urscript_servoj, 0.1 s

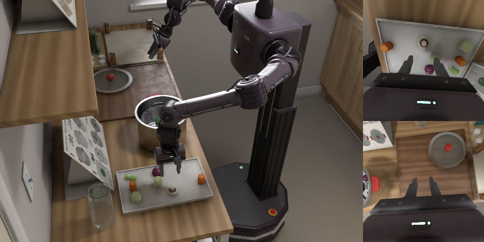R joints 114 92 -104 136 -78 -19 -39, 436 -349 245, 53 -9 -84, -17 -99 0, 31. L joints 100 37 -121 72 -68 15 29, 576 287 102, 0 0 -100, 99 -13 0, 55. Torso joints 811. Base. Camera 944 1296 1263, -29 -71 -64, -93 37 1
servoj([1.9978, 1.5993, -1.8142, 2.3673, -1.3612, -0.3315, -0.6745]) # right
rq_move(184) # right
servoj([1.7399, 0.6375, -2.1172, 1.2557, -1.1813, 0.2627, 0.5054]) # left
rq_move(128) # left
set_torso([0.811])
set_base([0.000, 0.000, 0.0000])

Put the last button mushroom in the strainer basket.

servoj([1.9974, 1.5991, -1.8145, 2.3665, -1.3607, -0.3319, -0.6752]) # right
servoj([1.6875, 0.6562, -2.1165, 1.1906, -1.1557, 0.2564, 0.5403]) # left
set_base([0.000, 0.000, -0.0001])
